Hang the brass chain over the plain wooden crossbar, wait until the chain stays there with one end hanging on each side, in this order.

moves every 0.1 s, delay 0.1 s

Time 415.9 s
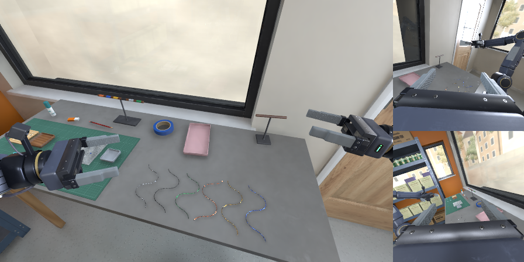C542 R567565335413498549547522585105e579541244 L455578320595507531532489406110e421538236

R477500524501517508500
R476504523498517507496
R475508519495517507500
R476513515493516506497
R475518511489515504500
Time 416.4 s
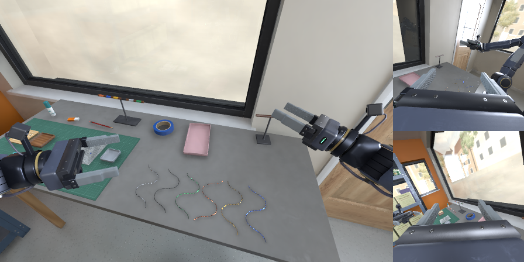C542 R555566348432487572567529568095e580544235 L455578320595507531532489406110e421538236

R476522508487514503497
R478526503486512501500
R479529499484510499500
R480531495483510498500
R482532493484509497495
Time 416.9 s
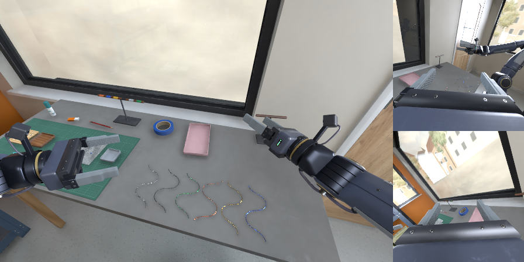C542 R543579352452504588579545541089e581546229 L455578320595507531532489406110e421538236

R483534490484507495500
R484535487483506494500
R487533485483505494500
R488534483483505493496
R490533481484504492500
